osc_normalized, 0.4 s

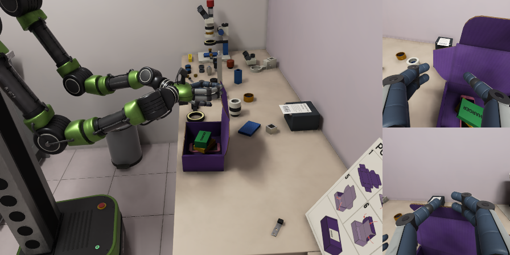R 742 -220 1041, 100 4 -4, 4 -100 1, 20, tips 0 -19 145, 12 18 147, -12 17 146. L 727 -90 937, 92 -6 -38, -7 -100 -1, 65, tips 0 42 145, 12 -40 147, -12 -41 147. Base. Camera 535 -1137 1482, 10 84 -53, 98 -17 -8

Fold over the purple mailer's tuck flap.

[0.050, -0.011, -0.316, 0.000, 0.000, 0.000, 0.65, 0.000, 0.000, 0.000, 0.000, 0.000, 0.000, 0.000, 0.000, 0.000, -0.057, 0.154, -0.104, 0.037, 0.202, -0.354, -0.05, 0.000, 0.000, 0.000, 0.000, 0.000, 0.000, 0.000, 0.000, 0.000, 0.000, 0.001, 0.000]
